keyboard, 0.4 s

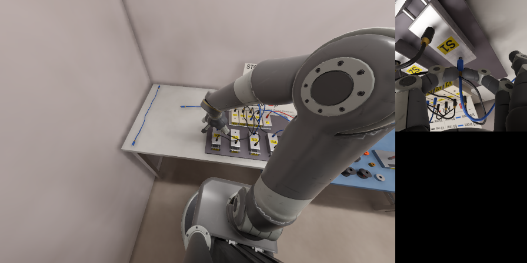R 122 642 448, 21 94 25, -67 -5 74, 5, tips 0 -16 159, 30 94 176, 0 12 161, -30 94 176. Base. Head 13 57. Camera 1545, 0 84 54, 100 0 0

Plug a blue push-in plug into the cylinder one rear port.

> a4 f2 s3 k6 j5 x4
